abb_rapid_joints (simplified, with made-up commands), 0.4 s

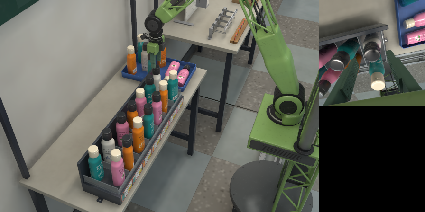R joints -6 24 113 0 43 6, 729 73 271, 0 0 -100, 1 -100 0, 58. Torso joints 610. Base. Camera 89 1490 1374, 30 -68 -67, -92 -40 0
MoveAbsJ [-6.2,24.3,112.9,0.0,42.7,5.7], v10, fine, tool0;
g_MoveTo 58.3;
Set_torso [609.7];
Set_base [0.0,0.0,0.0];

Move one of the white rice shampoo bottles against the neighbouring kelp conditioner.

MoveAbsJ [-6.2,26.7,115.0,0.0,38.4,5.7], v100, fine, tool0;
